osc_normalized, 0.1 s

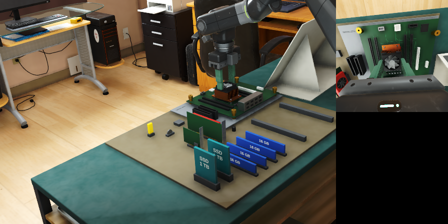R 706 -99 86, 0 0 -100, -1 -100 0, 49. Base. Camera -230 970 670, 69 -58 -43, -68 -73 -10

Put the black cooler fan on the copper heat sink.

[0.003, 0.000, 0.023, 0.000, 0.000, 0.000, 0.29, 0.000, 0.000, 0.000]
